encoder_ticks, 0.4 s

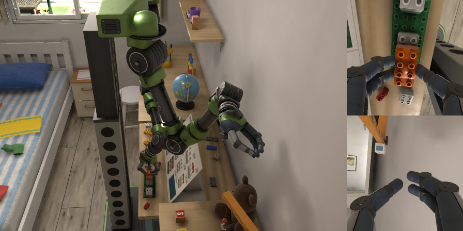R joints 35 17 137 -69 -86 -86, 384 -636 678, 41 -86 -30, 85 48 -20, 6, tips 0 -12 146, 12 11 147, -12 11 147. L joints -81 1 74 38 -85 72, 72 -143 65, 3 -1 -100, -100 4 -3, 25, tips 0 22 144, 12 -21 146, -12 -21 145. Torso joints 785. Base. Camera 73 -1266 1305, 9 79 -61, 100 -9 2
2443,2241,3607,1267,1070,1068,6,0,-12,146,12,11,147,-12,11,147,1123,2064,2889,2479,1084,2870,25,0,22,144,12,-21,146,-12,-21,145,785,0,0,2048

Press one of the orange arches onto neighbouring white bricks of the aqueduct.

2442,2242,3608,1267,1069,1066,6,0,-12,146,12,11,147,-12,11,147,1122,2064,2890,2479,1083,2872,33,0,26,144,12,-25,147,-12,-25,146,785,0,0,2048
